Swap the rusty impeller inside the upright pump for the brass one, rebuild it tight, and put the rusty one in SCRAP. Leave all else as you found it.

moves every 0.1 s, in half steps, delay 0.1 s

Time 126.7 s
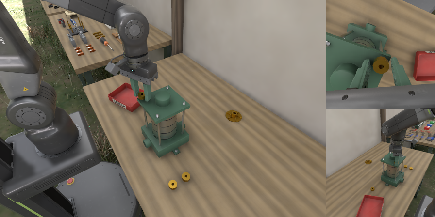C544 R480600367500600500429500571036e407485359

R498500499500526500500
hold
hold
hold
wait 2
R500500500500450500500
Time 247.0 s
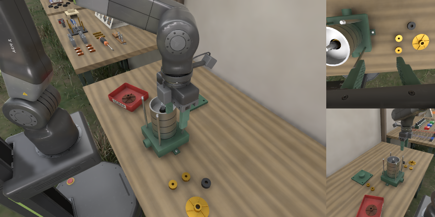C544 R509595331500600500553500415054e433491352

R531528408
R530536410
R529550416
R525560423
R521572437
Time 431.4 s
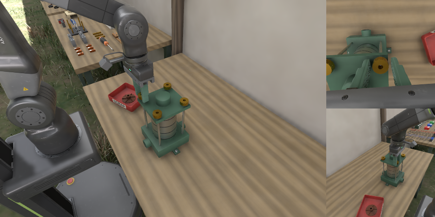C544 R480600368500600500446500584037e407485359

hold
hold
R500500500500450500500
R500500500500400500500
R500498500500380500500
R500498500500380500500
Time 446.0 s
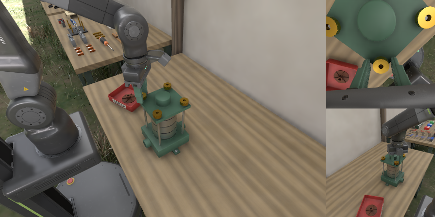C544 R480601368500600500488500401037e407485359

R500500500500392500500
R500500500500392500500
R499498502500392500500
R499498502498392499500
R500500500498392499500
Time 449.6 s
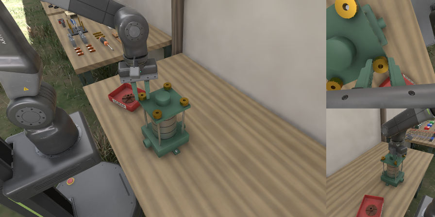C544 R480601368500600500401500483025e408486359

R498500499500582500500
R498500499500598500500
R498500499500590500500
R497500501500558500500
hold
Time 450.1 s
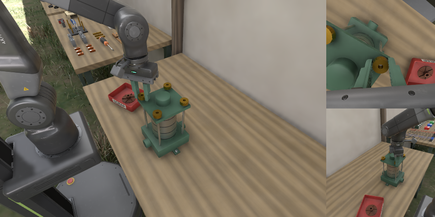C544 R480601368500600500410500543026e408486359

hold
hold
R497500501500502500521
hold
hold
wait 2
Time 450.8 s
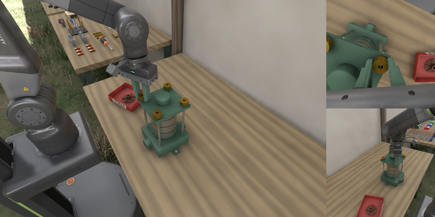C544 R480601368500600500415500552042e408486359

R500498500
R501484498500488500500
R502460496500466500500
R510450485500450500500
R523460463500442500500
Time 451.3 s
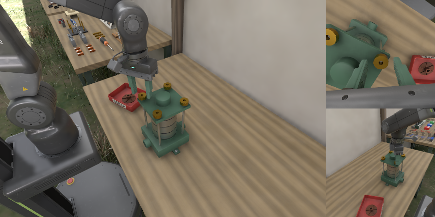C544 R481594366500600500405500533046e404485357

R536478442500436500500
R543492428500430500500
R543506428500430500500
R539520437498432499500
R526534457498440499500
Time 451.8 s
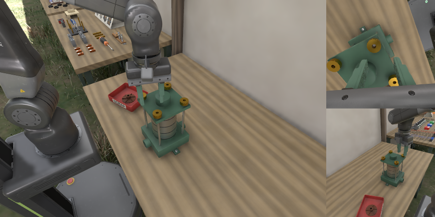C544 R492594349500600501404500471046e413486357

R510546480498448499500
R502540496498462499460
R498520499500482500460
R497504501500496500460
R497500501500500500462
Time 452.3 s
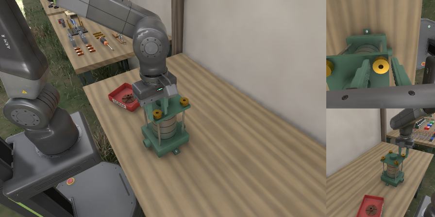C544 R493601346500600500416500446027e420487357

hold
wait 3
R499500502500540500500
R499500502500578500500
R499500502500594500500
R499500502500590500500
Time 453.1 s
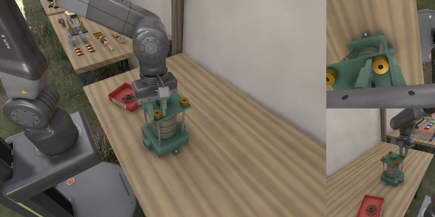C544 R493601347500600500402500479027e420487357

R500500500500556500500
R498498499500520500500
hold
hold
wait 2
R498498499500544500500
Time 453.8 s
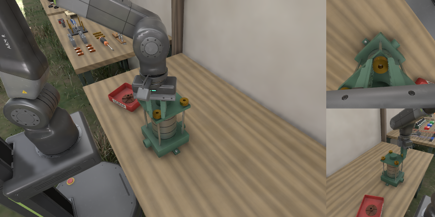C544 R493601347500600500401500512025e420487357

R498498499500580500500
R497498501500562500500
hold
hold
hold
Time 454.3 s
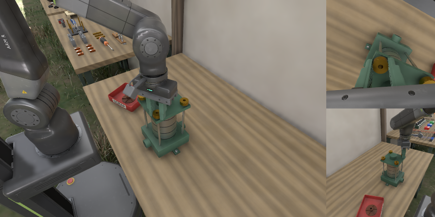C544 R493601346500600500412500547025e420487357

R497498501500544500500
R497498501500582500500
R497500501500596500500
R497500501500590500500
R497500501500558500500
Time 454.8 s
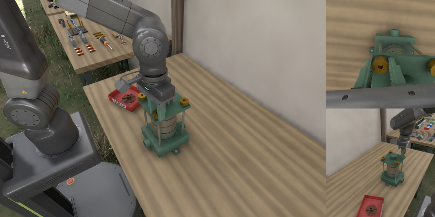C544 R493601346500600500442500582027e419487357

hold
hold
hold
R499498502500502500521
hold
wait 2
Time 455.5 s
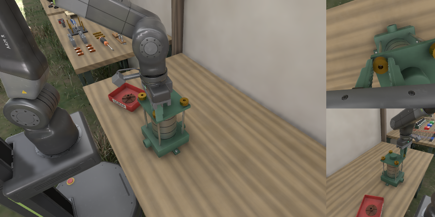C544 R493601346500600500464500593025e419487357

hold
hold
R498490499500476500500
R498472499500432500500
R497458501500402500500
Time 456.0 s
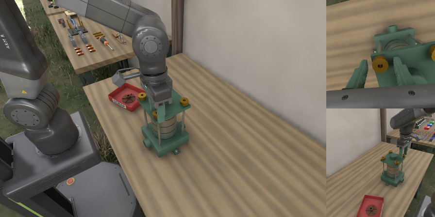C544 R493600346500600500452500588046e419487357

R499452502500390500500
R496452503500386500500
R496452504500386500500
R493454505500386500512
R493454510500386500500
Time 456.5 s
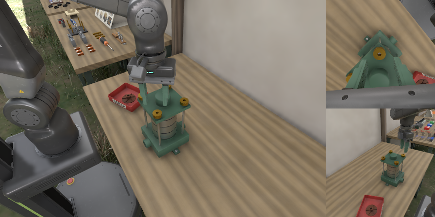C544 R493587347500600500400500504046e412486356

R489456512500386500525
R486458515500386500500
R483460516500388500514
R482460518500388500500
R483460520500386500513
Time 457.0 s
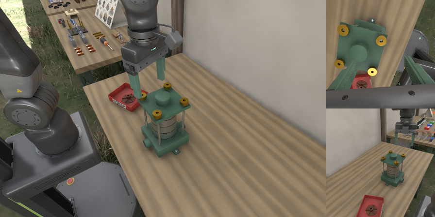C544 R489576351500600500448500415085e403485356

R483460520500386500500
R482462518500388500512
R483464516500394500500
R487472512500420500500
R495486506500462500500
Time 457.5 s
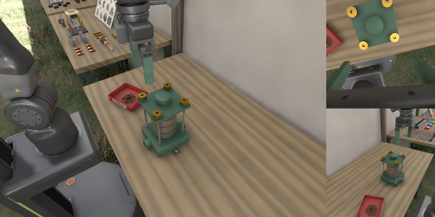C544 R485565356500600500549500413110e394485354

hold
hold
hold
hold
hold
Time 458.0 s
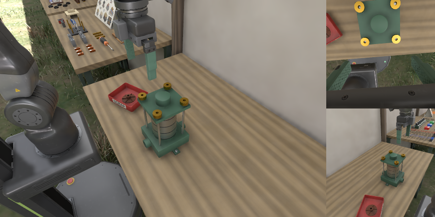C544 R484564356500600500553500415110e394485354

R499500502
hold
hold
hold
hold
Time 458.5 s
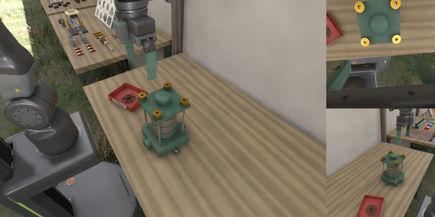C544 R484565356500600500552500415110e394485354

done
